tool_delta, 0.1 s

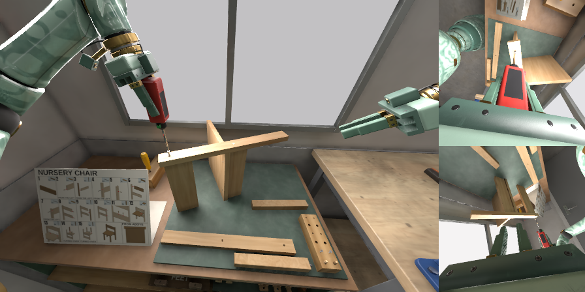R 309 181 306, -71 63 30, -46 -11 -88, 20. L -162 146 368, 28 96 -1, 7 -1 100, 42. Base. Head 16 37. Camera 649, 0 60 80, 100 0 0

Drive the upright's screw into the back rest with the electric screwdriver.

R500499501 L503500508501500500490 B500500500
